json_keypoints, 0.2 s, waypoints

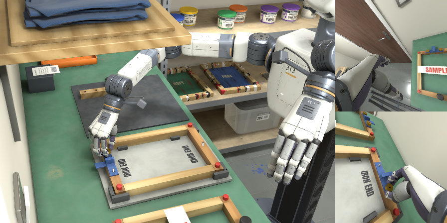R 668 -344 66, 0 1 -100, 93 37 0, 21, tips 16 27 125, 24 61 126, 6 64 126, -10 40 66, -21 39 60. L 611 254 412, 0 0 -100, -97 -24 0, 96, tips 15 12 123, 21 -106 124, 4 -106 125, -13 -107 122, -28 -104 102. Base. Camera 1209 550 924, -56 -62 -56, -76 65 5
{"right": {"points": [668.2, -344.9, 186.1, 648.8, -351.6, 66.1, 686.7, -336.4, 66.1], "thumb": [15.5, 26.6, 124.7], "index": [24.4, 60.9, 126.2], "middle": [6.3, 64.0, 125.6], "ring": [-9.8, 40.3, 66.1], "little": [-21.0, 39.1, 59.8]}, "left": {"points": [611.2, 254.6, 531.8, 555.0, 240.6, 411.7, 667.7, 268.0, 411.9], "thumb": [15.1, 12.0, 123.1], "index": [21.1, -105.7, 124.2], "middle": [4.0, -106.2, 125.3], "ring": [-12.5, -106.9, 121.5], "little": [-28.1, -104.4, 102.2]}, "base": [0.0, 0.0, 0.000]}

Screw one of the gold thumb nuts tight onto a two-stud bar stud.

{"right": {"points": [667.5, -344.9, 185.4, 655.6, -346.9, 65.4, 678.9, -341.0, 65.4], "thumb": [15.6, 34.3, 122.6], "index": [23.6, 58.0, 125.3], "middle": [6.3, 60.0, 124.1], "ring": [-9.8, 40.3, 64.6], "little": [-21.0, 39.1, 58.3]}, "left": {"points": [611.3, 254.9, 531.6, 555.1, 240.9, 411.5, 667.8, 268.4, 411.7]}, "base": [0.0, -0.1, 0.000]}
